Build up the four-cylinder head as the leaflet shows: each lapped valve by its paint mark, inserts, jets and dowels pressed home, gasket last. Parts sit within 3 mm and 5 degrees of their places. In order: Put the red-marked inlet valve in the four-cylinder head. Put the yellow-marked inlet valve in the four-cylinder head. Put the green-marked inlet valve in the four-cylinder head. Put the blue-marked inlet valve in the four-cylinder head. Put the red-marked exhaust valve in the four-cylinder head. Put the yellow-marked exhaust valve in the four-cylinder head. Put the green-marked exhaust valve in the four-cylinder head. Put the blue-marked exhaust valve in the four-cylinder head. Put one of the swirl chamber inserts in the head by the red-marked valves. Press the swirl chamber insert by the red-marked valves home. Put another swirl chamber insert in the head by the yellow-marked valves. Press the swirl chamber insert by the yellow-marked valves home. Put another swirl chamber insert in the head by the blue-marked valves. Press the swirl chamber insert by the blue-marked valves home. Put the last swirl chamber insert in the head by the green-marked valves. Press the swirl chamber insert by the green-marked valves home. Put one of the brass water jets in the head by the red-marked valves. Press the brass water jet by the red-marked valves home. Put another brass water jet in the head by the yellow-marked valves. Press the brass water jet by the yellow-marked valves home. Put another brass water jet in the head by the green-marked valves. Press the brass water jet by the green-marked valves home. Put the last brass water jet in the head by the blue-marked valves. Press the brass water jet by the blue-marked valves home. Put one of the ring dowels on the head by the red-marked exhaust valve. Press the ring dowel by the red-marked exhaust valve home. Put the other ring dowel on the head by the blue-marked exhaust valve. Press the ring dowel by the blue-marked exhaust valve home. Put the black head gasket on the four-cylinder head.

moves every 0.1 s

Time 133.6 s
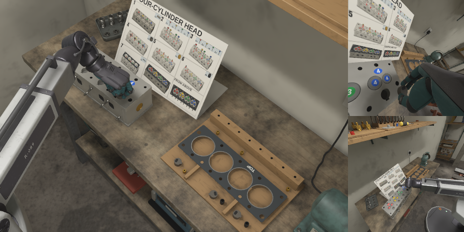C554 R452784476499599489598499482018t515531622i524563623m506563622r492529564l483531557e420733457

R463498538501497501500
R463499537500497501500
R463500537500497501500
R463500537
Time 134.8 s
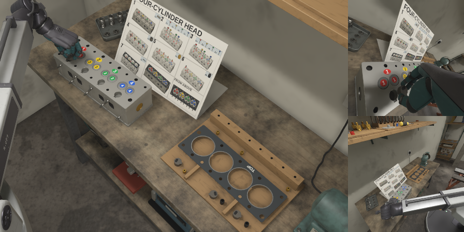C554 R406787522500599489600499492018t515531622i524563623m507563622r492529564l483531557e380735499

R492505509
R498503503
R500501500
hold
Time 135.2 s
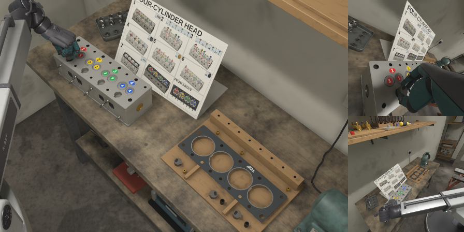C554 R404789523499599490600500492018t515531622i524563623m507563622r492529564l483531557e378737501

hold
hold
hold
hold
R502499500
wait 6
R501501499500501500500
R500503499500502500500
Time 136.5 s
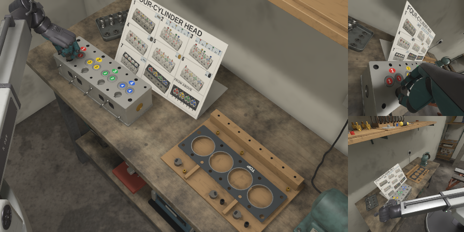C554 R404789523499599490600500492018t515531622i524563623m507563622r492529564l483531557e378737501

R500504499500502500500
R501503500
R501503500
R501503500
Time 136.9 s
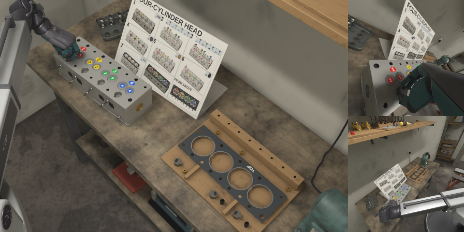C554 R404790523499599490600500490018t515531622i524563623m507563622r492529564l483531557e378738502

hold
hold
hold
R502500499t501508498i499495499m500496499
Rt500501500i500501500m500501500r500500501
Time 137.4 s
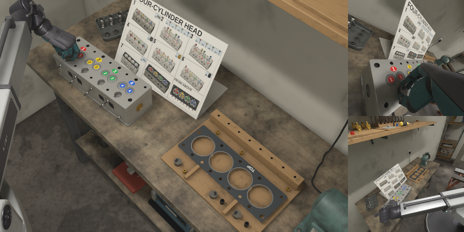C554 R404791523499599490600500490018t515530622i524563623m507563623r492529564l483531557e378739502

Rt500499500r500499500
Ri500501500r500500499
R501500500t500499500i500501500m500501500r500500499
hold
